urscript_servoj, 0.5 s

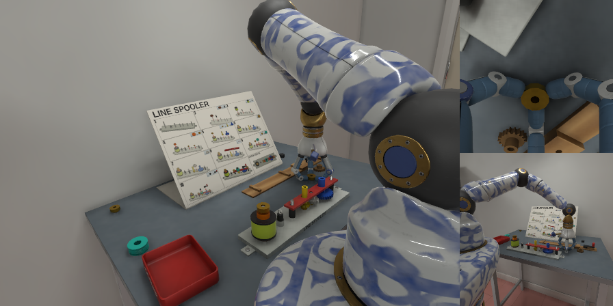R joints 39 61 -46 90 52 52 -87, 244 -484 801, 0 0 -100, 95 -30 0, 23, tips 0 -22 132, 17 10 132, -15 9 132. Torso joints 529. Base. Camera 131 288 1185, 43 -83 -35, -90 -43 -8
servoj([0.6876, 1.0607, -0.7958, 1.5713, 0.9129, 0.9104, -1.5124])
rq_move(214)
set_thumb([0.000, -0.022, 0.132])
set_index([0.017, 0.010, 0.132])
set_middle([-0.015, 0.009, 0.132])
set_torso([0.529])
set_base([0.000, 0.000, 0.0000])

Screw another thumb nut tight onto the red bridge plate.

servoj([0.6162, 0.8949, -0.8836, 1.7503, 0.8594, 0.9259, -1.5679])
rq_move(240)
set_thumb([0.000, -0.018, 0.130])
set_index([0.012, 0.007, 0.129])
set_middle([-0.011, 0.007, 0.129])
